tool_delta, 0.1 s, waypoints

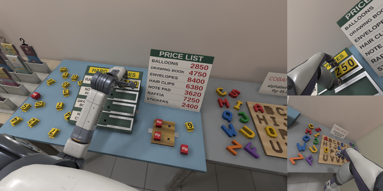R 530 430 140, 0 100 0, 57 0 82, 96, tips 15 -12 123, 21 106 124, 4 106 125, -13 107 122, -28 104 102. L -104 509 532, 6 94 34, -16 35 -92, 43, tips 15 -17 124, 24 -75 125, 6 -76 125, -10 -41 58, -22 -40 53. Base. Head 25 49. Camera 638, 0 76 65, 100 0 0

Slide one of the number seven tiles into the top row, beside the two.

R500500500501500499500 L466514483500500500502t500501500i500498500m500499500r500501505l500501504 B500501500 E499500
